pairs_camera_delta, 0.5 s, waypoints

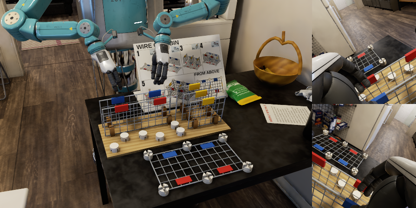R -146 -73 1019, 26 76 60, 33 51 -79, 28, tips 15 26 124, 21 68 125, 4 69 125. L -4 -99 1060, -27 86 44, -34 -51 79, 28, tips 15 -26 124, 21 -68 125, 4 -69 125. Camera 681, 0 -84 -54

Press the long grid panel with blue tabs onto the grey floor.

R: position x=+2 y=+9 z=-12 rotation rx=+0.1 ry=+0.0 rz=+0.0 grip=+2 thumb thumb_x=+0 thumb_y=-1 thumb_z=+0 index index_x=+0 index_y=+1 index_z=+0 middle middle_x=+0 middle_y=+1 middle_z=+0 | L: position x=+2 y=+8 z=-12 rotation rx=+0.1 ry=+0.0 rz=+0.0 grip=+2 thumb thumb_x=+0 thumb_y=+2 thumb_z=+0 index index_x=+0 index_y=-1 index_z=+0 middle middle_x=+0 middle_y=-1 middle_z=+0
